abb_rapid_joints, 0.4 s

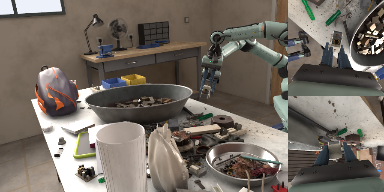R joints -24 44 25 74 -10 29 -57, 411 262 116, 19 75 -63, -97 7 -22, 45. L joints 34 10 43 80 -27 72 -87, 405 272 171, 21 -5 -98, 97 -7 22, 22. Torso joints 145. Camera 357 1525 494, 29 -91 -29, -96 -28 -8
T_ROB_R: MoveAbsJ [-24.0,44.4,25.2,74.1,-10.1,29.4,-56.8], vmax, fine, tool0;
T_ROB_R: g_MoveTo 45.5;
T_ROB_L: MoveAbsJ [33.5,10.0,43.2,79.6,-27.0,71.8,-87.1], vmax, fine, tool0;
T_ROB_L: g_MoveTo 22.3;
Set_torso [144.6];

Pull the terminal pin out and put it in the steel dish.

T_ROB_R: MoveAbsJ [-23.9,44.3,25.3,74.2,-10.0,29.4,-56.8], vmax, fine, tool0;
T_ROB_R: g_MoveTo 35.5;
T_ROB_L: MoveAbsJ [32.2,9.9,43.1,80.3,-29.1,71.9,-84.9], vmax, fine, tool0;
